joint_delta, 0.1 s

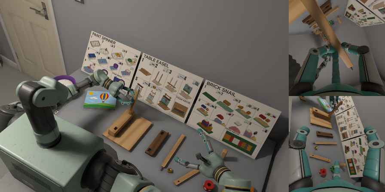R joints 42 113 -67 121 -9 40 142, 359 -382 330, 58 70 -41, 80 -56 19, 142, tips 0 -82 147, 71 41 147, -71 41 147. L joints 51 22 -43 57 -85 86 -20, 593 30 192, -2 -97 -24, 100 -2 1, 13, tips 0 21 147, 6 -9 142, -6 -9 142. Torso joints 439. Camera -224 -400 1129, 65 29 -70, 46 -88 7

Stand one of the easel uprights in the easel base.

L499496497484501504484487t500480490i494513493m506514493
